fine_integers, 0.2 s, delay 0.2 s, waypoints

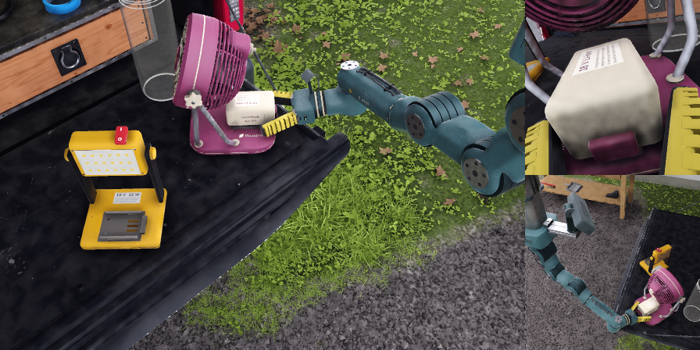R 584 45 48, 63 76 -17, 77 -64 0, 92. Base. Camera -96 629 929, 47 -40 -78, -67 -75 -1
58441,4549,4770,-18696,-8705,-15643,9189,0,0,0

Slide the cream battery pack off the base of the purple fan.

59041,5204,3857,-18723,-8715,-15640,9192,57,2,0
